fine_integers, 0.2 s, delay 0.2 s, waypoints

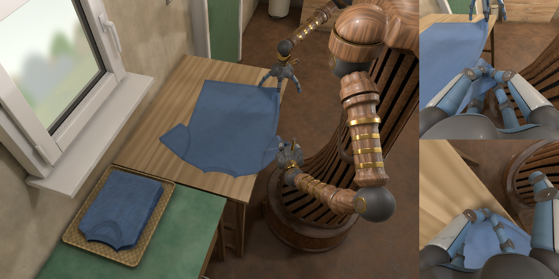R 335 -309 831, 0 0 -100, -5 100 0, 0, tips 0 -8 179, 116 0 177, 0 11 179, -116 0 177. L 223 147 868, 21 -88 -42, -67 -44 60, 0, tips 0 9 180, 11 2 180, -2 -9 183, -13 -2 181. Base. Camera 214 1172 2135, 24 -59 -77, -95 -31 -6
33493,-30854,83082,844,-31383,3,0,0,-757,17947,11550,2,17704,36,1117,17925,-11605,3,17717,22294,14676,86764,19739,-6258,6879,0,0,931,18003,1107,185,17955,-195,-902,18331,-1290,-210,18094,0,0,0

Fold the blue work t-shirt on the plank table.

33488,-30850,83103,844,-31441,-13,0,0,2569,15461,11574,2,17694,24,-3309,14204,-11568,3,17734,22389,14676,87027,19729,-6137,6859,0,0,-2476,15429,-3251,5,14098,36,4479,13938,3615,-14,13923,-33,2,-2
